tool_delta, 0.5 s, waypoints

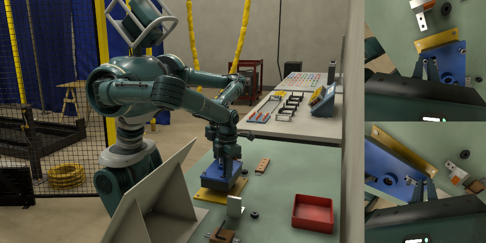R 147 508 1090, 1 100 0, 37 0 -93, 10. L 130 510 1265, 0 100 0, 57 0 -82, 11. Base. Camera 1434, -1 27 96, 100 3 0

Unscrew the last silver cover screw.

R499500500500499501515 L500500500500500500515
